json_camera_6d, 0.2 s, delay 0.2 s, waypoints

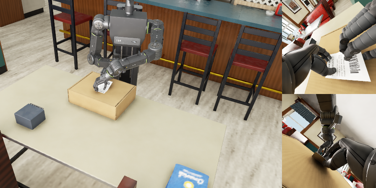R -230 -91 1638, -29 90 -32, -10 -36 -93, 19, tips 13 22 104, 17 52 105, 3 54 105, -10 51 102, -23 54 92. L -260 -36 1596, -10 78 62, 99 2 14, 29, tips 13 -18 105, 18 -60 105, 4 -60 105, -10 -62 102, -23 -63 92. Base. Camera 1031, 9 -81 -58
{"right": {"position": [-0.230, -0.091, 1.638], "rotation": [0.951, 0.237, -0.201, -0.105, -0.364, -0.925], "gripper": 0.019, "thumb": [0.013, 0.022, 0.104], "index": [0.017, 0.052, 0.105], "middle": [0.003, 0.054, 0.105], "ring": [-0.010, 0.051, 0.102], "little": [-0.023, 0.054, 0.092]}, "left": {"position": [-0.260, -0.036, 1.596], "rotation": [-0.096, -0.625, 0.774, 0.991, 0.016, 0.136], "gripper": 0.029, "thumb": [0.013, -0.018, 0.105], "index": [0.018, -0.060, 0.105], "middle": [0.004, -0.060, 0.105], "ring": [-0.010, -0.062, 0.102], "little": [-0.023, -0.063, 0.092]}, "base": [0.000, 0.000, 0.000]}

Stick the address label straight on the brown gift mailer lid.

{"right": {"position": [-0.225, -0.105, 1.658], "rotation": [0.951, 0.237, -0.201, -0.105, -0.365, -0.925], "gripper": 0.019, "thumb": [0.013, 0.024, 0.104], "index": [0.018, 0.054, 0.105], "middle": [0.003, 0.054, 0.105], "ring": [-0.010, 0.054, 0.102], "little": [-0.023, 0.055, 0.092]}, "left": {"position": [-0.260, -0.035, 1.596], "rotation": [-0.096, -0.627, 0.773, 0.991, 0.014, 0.134], "gripper": 0.030, "thumb": [0.012, -0.018, 0.105], "index": [0.018, -0.060, 0.105], "middle": [0.004, -0.062, 0.106], "ring": [-0.010, -0.061, 0.102], "little": [-0.023, -0.063, 0.092]}, "base": [0.000, 0.000, 0.001]}
